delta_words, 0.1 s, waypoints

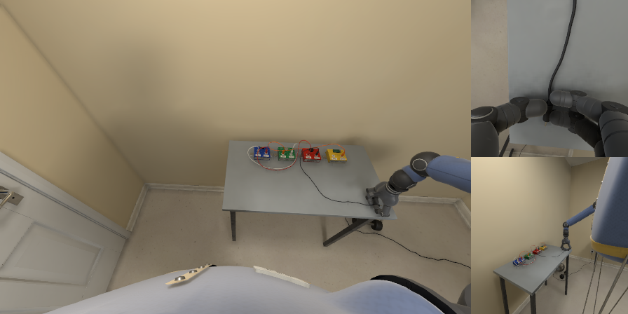R 695 903 377, 12 99 0, 0 0 100, 3, tips 0 -15 158, 15 10 160, -15 11 160. Base. Camera 907, -1 80 61, 100 1 0

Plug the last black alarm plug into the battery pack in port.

R left 6 up 38 away 10 cw 1 close 3t500507497i500495498m500494497 B500500500
